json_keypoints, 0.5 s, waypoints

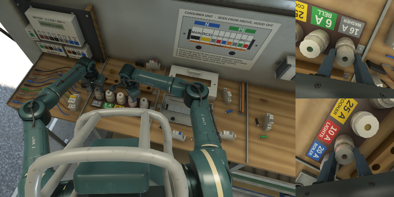R 527 -32 75, 1 -1 -100, 90 44 1, 34. L 601 146 71, 0 0 -100, 32 95 0, 37. Base. Camera -1 -48 943, 50 -6 -86, -14 -99 -1
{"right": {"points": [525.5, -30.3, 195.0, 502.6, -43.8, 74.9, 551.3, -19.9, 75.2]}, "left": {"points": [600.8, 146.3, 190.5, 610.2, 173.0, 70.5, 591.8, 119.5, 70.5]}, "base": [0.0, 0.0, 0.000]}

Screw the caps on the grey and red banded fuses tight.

{"right": {"points": [523.9, -29.5, 195.8, 491.8, -20.7, 75.4, 558.1, -40.5, 76.2]}, "left": {"points": [600.3, 146.0, 190.9, 613.5, 175.2, 70.9, 587.5, 116.6, 70.9]}}
